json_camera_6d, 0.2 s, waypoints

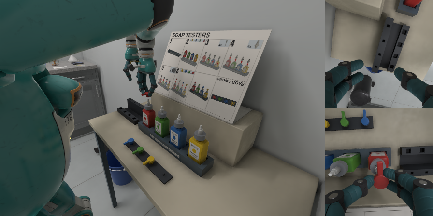R -64 -69 656, 0 90 44, -66 -33 68, 14, tips 0 -15 145, 12 14 146, -12 18 147. L -151 -171 815, 1 90 44, -59 36 -72, 50, tips 0 34 145, 12 -33 146, -12 -33 147. Base. Camera 427, 0 -90 -44
{"right": {"position": [-0.064, -0.069, 0.656], "rotation": [-0.756, 0.289, -0.588, -0.655, -0.333, 0.678], "gripper": 0.014, "thumb": [0.000, -0.015, 0.145], "index": [0.012, 0.014, 0.146], "middle": [-0.012, 0.018, 0.147]}, "left": {"position": [-0.151, -0.171, 0.815], "rotation": [0.805, 0.255, -0.535, -0.593, 0.358, -0.721], "gripper": 0.050, "thumb": [0.000, 0.034, 0.145], "index": [0.012, -0.033, 0.146], "middle": [-0.012, -0.033, 0.147]}, "base": [0.000, 0.000, 0.000]}

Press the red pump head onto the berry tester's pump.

{"right": {"position": [-0.062, -0.065, 0.652], "rotation": [-0.757, 0.280, -0.590, -0.653, -0.330, 0.682], "gripper": 0.001, "thumb": [0.000, 0.009, 0.133], "index": [0.012, -0.002, 0.139], "middle": [-0.012, -0.002, 0.138]}, "left": {"position": [-0.151, -0.171, 0.815], "rotation": [0.801, 0.258, -0.540, -0.599, 0.356, -0.718], "gripper": 0.051, "thumb": [0.000, 0.035, 0.145], "index": [0.012, -0.033, 0.146], "middle": [-0.012, -0.034, 0.147]}, "base": [0.000, 0.000, 0.000]}
